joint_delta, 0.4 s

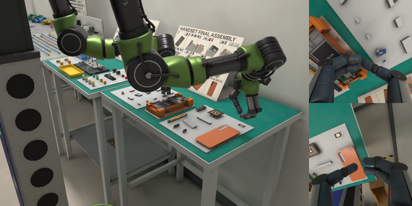R joints 26 7 92 40 -103 87, 483 -338 93, 0 0 -100, -26 -97 0, 10, tips 0 -14 129, 12 13 131, -12 13 131. L joints -31 5 85 -40 -83 -98, 485 61 42, 1 0 -100, 67 74 1, 2, tips 0 10 130, 12 -7 130, -12 -11 131. Torso joints 735. Base. Camera -229 -817 527, 54 73 -43, 80 -60 -2

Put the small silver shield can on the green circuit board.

R500500500500500500499t500500500i500499500m500499500 L443631325523314795498t500498499i500500500m500503498
